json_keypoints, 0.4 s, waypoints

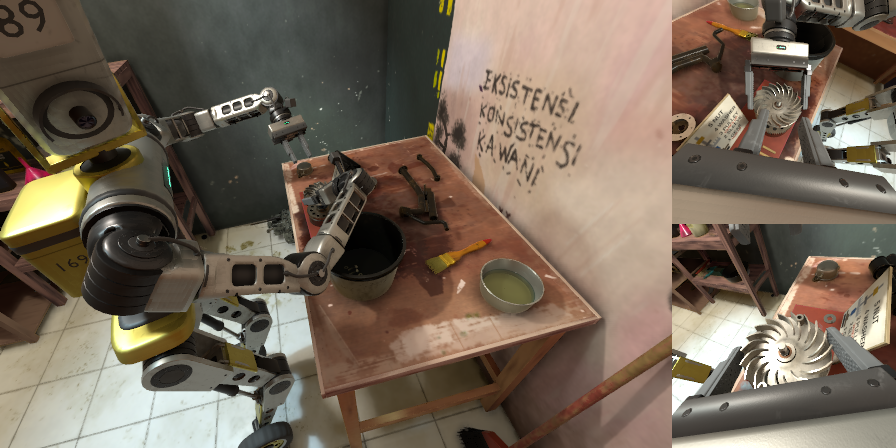R 455 140 896, -26 79 -55, 95 31 0, 106. L 441 222 989, 7 -79 -61, -100 -9 0, 40. Base. Camera 212 -584 1474, 26 68 -69, 89 -44 -9
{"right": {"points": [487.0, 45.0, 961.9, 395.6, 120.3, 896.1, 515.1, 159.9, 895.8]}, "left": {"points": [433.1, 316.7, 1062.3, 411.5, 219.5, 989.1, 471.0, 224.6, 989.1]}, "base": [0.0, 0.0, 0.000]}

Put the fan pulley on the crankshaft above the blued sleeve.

{"right": {"points": [486.1, 45.7, 961.8, 393.4, 121.2, 896.0, 517.2, 161.0, 895.7]}, "left": {"points": [433.2, 316.9, 1062.2, 411.6, 219.7, 989.0, 471.1, 224.8, 988.9]}}
